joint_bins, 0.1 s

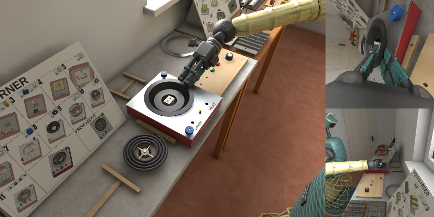R joints 122 71 51 118 -28 -38 19, 652 -214 82, 15 86 -49, -9 -48 -87, 16. Torso joints 466. Camera 355 396 664, 37 -57 -74, -83 -56 1

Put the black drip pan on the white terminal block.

128 129 128 128 128 127 128 36 128
